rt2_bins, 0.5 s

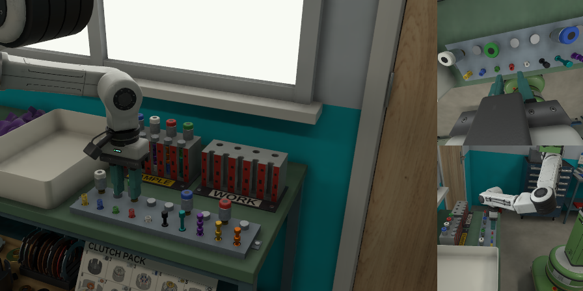R 639 90 886, 0 0 -100, 0 -100 0, 31. Base. Camera -131 -412 1434, 84 32 -44, 36 -93 2

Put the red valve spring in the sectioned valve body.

0 129 126 106 128 129 128 185 128 128 128
